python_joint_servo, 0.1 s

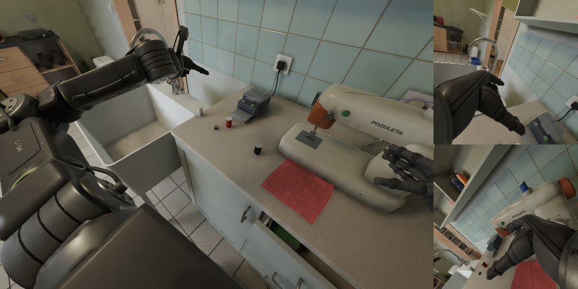R joints 18 60 -13 141 -129 35 -74, 444 -110 254, 17 97 -15, 98 -17 3, 81, tips 13 -10 103, 18 89 104, 3 90 105, -11 90 102, -24 88 86. L joints 15 87 3 128 40 -74 136, 517 410 284, 83 -25 -50, -28 -96 1, 61, tips 13 11 103, 13 -89 104, 5 -37 62, -9 -33 56, -18 -33 50. Torso joints 729. Camera 117 47 499, 55 39 -74, 58 -81 0
right.servo_j([0.309, 1.044, -0.235, 2.468, -2.248, 0.604, -1.295])
right.gripper.move(0.081)
right.move_thumb(0.013, -0.010, 0.103)
right.move_index(0.018, 0.089, 0.104)
right.move_middle(0.003, 0.090, 0.105)
right.move_ring(-0.011, 0.090, 0.102)
right.move_little(-0.024, 0.088, 0.086)
left.servo_j([0.254, 1.516, 0.052, 2.234, 0.694, -1.294, 2.366])
left.gripper.move(0.061)
left.move_thumb(0.013, 0.011, 0.103)
left.move_index(0.013, -0.089, 0.104)
left.move_middle(0.005, -0.037, 0.062)
left.move_ring(-0.009, -0.033, 0.056)
left.move_little(-0.018, -0.033, 0.050)
torso.move(0.729)

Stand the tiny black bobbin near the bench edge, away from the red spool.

right.servo_j([0.305, 1.045, -0.233, 2.469, -2.249, 0.600, -1.295])
left.servo_j([0.165, 1.261, -0.015, 2.175, 0.473, -1.265, 2.212])
left.move_thumb(0.013, 0.010, 0.103)
left.move_ring(-0.009, -0.034, 0.055)
left.move_little(-0.017, -0.032, 0.051)
